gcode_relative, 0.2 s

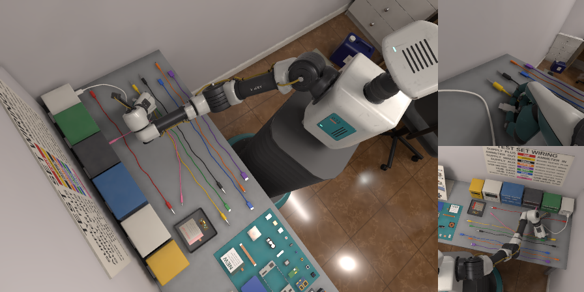R 314 -647 -5, 3 -42 -91, -100 -6 0, 3, tips 18 34 106, 21 61 107, 7 43 68, -9 40 60, -21 40 54. Base. Camera 638 -206 1118, -34 -5 -94, -61 77 18

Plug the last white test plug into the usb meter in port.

G91 G1 X0.0 Y0.0 Z0.0 A0.0 B0.0 C0.0 S0.0
M100 (middle) 0.0 0.0 -1.9
M100 (ring) -1.0 1.0 -1.4
M100 (little) -0.5 -0.2 -1.6
